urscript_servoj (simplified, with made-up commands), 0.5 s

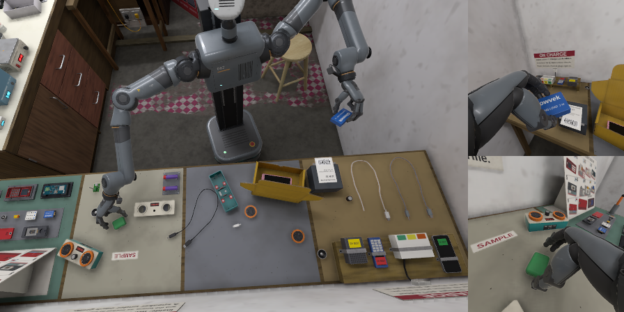R joints 34 89 -66 69 51 -28 110, 576 -739 37, 44 6 -89, 24 -97 5, 75, tips 17 2 124, 28 94 125, 6 94 125, -13 40 66. L joints 56 137 -63 125 -66 16 -138, 504 349 295, 45 -37 -81, -86 -43 -27, 44, tips 16 -15 123, 26 -76 125, 6 -77 124, -14 -43 56. Torso joints 615. Base. Camera 846 -203 1097, -36 8 -93, 30 95 -3
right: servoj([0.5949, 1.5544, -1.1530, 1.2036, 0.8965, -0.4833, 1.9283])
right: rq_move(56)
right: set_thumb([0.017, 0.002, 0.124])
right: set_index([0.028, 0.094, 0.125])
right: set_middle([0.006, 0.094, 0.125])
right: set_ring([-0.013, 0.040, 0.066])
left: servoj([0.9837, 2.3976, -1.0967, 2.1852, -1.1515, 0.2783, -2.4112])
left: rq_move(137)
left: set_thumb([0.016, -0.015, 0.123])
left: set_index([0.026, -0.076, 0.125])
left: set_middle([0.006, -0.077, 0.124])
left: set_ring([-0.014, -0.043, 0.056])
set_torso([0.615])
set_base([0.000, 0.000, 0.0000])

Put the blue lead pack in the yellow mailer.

right: servoj([0.6080, 1.4396, -1.1571, 1.0805, 0.8678, -0.4662, 1.9139])
right: rq_move(48)
right: set_thumb([0.017, 0.000, 0.124])
right: set_middle([0.006, 0.094, 0.124])
right: set_ring([-0.013, 0.041, 0.067])
left: servoj([0.9645, 2.3919, -1.0726, 2.1808, -1.1653, 0.2811, -2.3893])
left: rq_move(176)
left: set_thumb([0.019, -0.032, 0.121])
left: set_index([0.026, -0.068, 0.124])
left: set_middle([0.005, -0.070, 0.123])
set_base([0.000, 0.000, -0.0009])
